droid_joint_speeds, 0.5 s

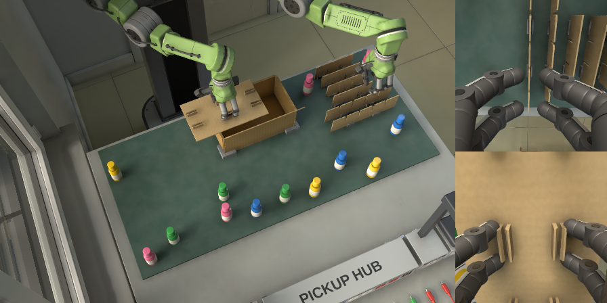R joints -31 -17 72 53 128 137 -21, 435 14 178, 1 -1 -100, -100 0 -1, 58, tips 19 -36 146, 18 38 146, -18 38 146, -18 -36 146. L joints 29 37 28 41 130 134 101, 582 476 221, 0 0 -100, -100 0 0, 13, tips 18 15 147, 18 -14 147, -18 -15 147, -18 15 147. Torso joints 815. Base. Camera 1333 -285 1647, -45 15 -88, 39 92 -4

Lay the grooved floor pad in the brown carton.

[-0.43, 0.32, -0.22, -0.14, -0.13, -0.24, 0.52, 0.66, 0.000, 0.000, 0.000, 0.000, 0.000, 0.000, 0.000, 0.000, 0.000, 0.000, 0.000, 0.000, 0.00, 0.00, 0.00, 0.00, 0.00, 0.00, 0.00, 0.90, 0.000, 0.000, 0.000, 0.000, 0.000, 0.000, 0.000, 0.000, 0.000, 0.000, 0.000, 0.000, 0.000, 0.000, 0.000, 0.000]
